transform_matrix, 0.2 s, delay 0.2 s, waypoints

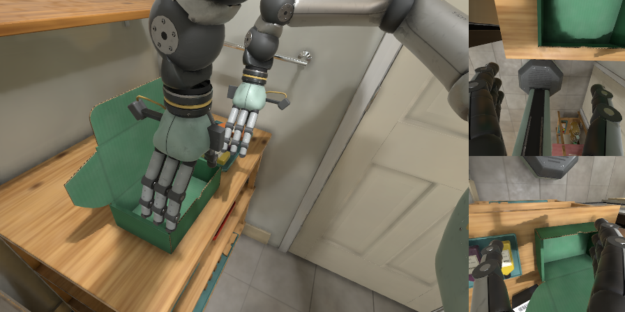R 489 -282 184, -9 30 -95, -12 94 31, 126, tips 0 -75 145, 23 74 147, 0 74 147, -23 74 147. L 484 -43 234, 0 0 -100, 0 -100 0, 126, tips 0 76 145, 23 -74 147, 0 -74 147, -23 -74 147. Base. Camera 327 171 522, 28 -72 -63, -88 -45 13
right matrix: -0.988 -0.124 -0.086 0.489 -0.145 0.942 0.302 -0.282 0.044 0.311 -0.949 0.184; gripper: 0.126; thumb: 0.000 -0.075 0.145; index: 0.023 0.074 0.147; middle: 0.000 0.074 0.147; ring: -0.023 0.074 0.147
left matrix: 1.000 0.000 -0.002 0.484 0.000 -1.000 0.002 -0.043 -0.002 -0.002 -1.000 0.234; gripper: 0.126; thumb: 0.000 0.076 0.145; index: 0.023 -0.074 0.147; middle: 0.000 -0.074 0.147; ring: -0.023 -0.074 0.147
base: 0.000 0.000 0.000

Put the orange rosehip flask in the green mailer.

right matrix: -0.990 -0.119 -0.072 0.505 -0.132 0.970 0.206 -0.317 0.046 0.214 -0.976 0.205
left matrix: 1.000 0.000 -0.001 0.484 0.000 -1.000 0.001 -0.043 -0.001 -0.001 -1.000 0.234
base: 0.000 0.000 -0.001
